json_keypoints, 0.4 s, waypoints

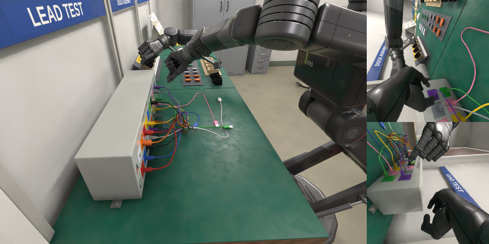R 736 -249 163, 78 27 -57, -4 93 38, 6, tips 17 32 106, 18 62 108, 6 43 74, -10 40 66, -21 39 59. L 604 -140 135, 66 5 -75, -7 100 0, 13, tips 15 -27 124, 15 -67 125, 6 -43 74, -10 -40 66, -21 -39 60. Base. Camera 572 622 431, -2 -83 -56, -100 4 -2
{"right": {"points": [642.5, -280.8, 231.5, 736.4, -260.9, 158.2, 735.2, -236.6, 168.1], "thumb": [17.2, 31.5, 106.4], "index": [17.8, 62.3, 107.8], "middle": [6.0, 43.3, 73.9], "ring": [-9.6, 40.2, 66.2], "little": [-21.4, 38.7, 59.3]}, "left": {"points": [525.6, -146.0, 225.8, 603.1, -123.3, 135.5, 605.6, -156.5, 135.4], "thumb": [15.0, -26.7, 123.9], "index": [15.4, -66.5, 125.0], "middle": [6.5, -43.3, 74.4], "ring": [-9.9, -40.1, 66.1], "little": [-21.0, -39.5, 59.6]}, "base": [0.0, 0.0, 0.000]}

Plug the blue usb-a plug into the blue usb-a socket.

{"right": {"points": [642.7, -280.9, 231.0, 736.5, -261.0, 157.7, 735.4, -236.8, 167.5], "thumb": [17.4, 30.9, 106.5], "index": [17.9, 62.5, 107.5], "middle": [5.7, 43.3, 73.5], "ring": [-9.6, 40.3, 66.3], "little": [-20.9, 38.8, 58.9]}, "left": {"points": [457.7, -151.0, 233.3, 516.8, -94.4, 144.0, 534.4, -122.3, 144.0], "thumb": [14.9, -26.8, 123.9], "index": [15.3, -66.4, 124.9], "middle": [6.4, -43.3, 73.6], "ring": [-9.9, -40.0, 65.6], "little": [-20.7, -39.5, 59.5]}, "base": [0.1, 0.0, 0.000]}
